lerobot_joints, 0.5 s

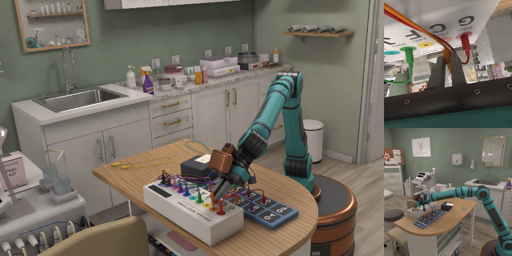R joints -20 25 80 -42 31 53, 1028 266 117, 81 -7 -58, 9 100 1, 12. Base. Camera 1858 1048 740, -65 -69 -32, -71 70 -6
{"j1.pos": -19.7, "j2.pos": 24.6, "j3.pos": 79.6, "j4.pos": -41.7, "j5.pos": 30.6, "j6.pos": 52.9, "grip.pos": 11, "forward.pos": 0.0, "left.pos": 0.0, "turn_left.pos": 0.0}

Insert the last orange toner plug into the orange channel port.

{"j1.pos": -19.7, "j2.pos": 25.2, "j3.pos": 81.1, "j4.pos": -44.1, "j5.pos": 29.2, "j6.pos": 55.3, "grip.pos": 0, "forward.pos": -0.1, "left.pos": 0.1, "turn_left.pos": 0.0}
